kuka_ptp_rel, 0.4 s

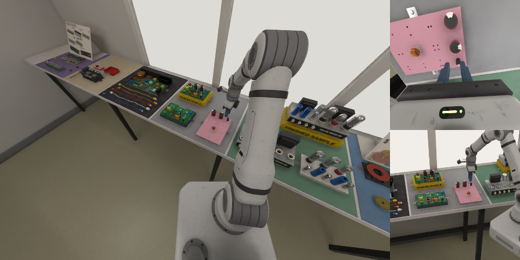R joints 6 32 104 0 43 -62, 585 -59 80, 0 0 -100, 83 -56 0, 25. Torso joints 521. Base. Head 0 53. Camera -2 150 682, 60 0 -80, 0 -100 0

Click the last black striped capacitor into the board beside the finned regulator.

PTP_REL {A1 0.78, A2 2.05, A3 0.06, A4 -0.27, A5 -2.03, A6 -3.46}
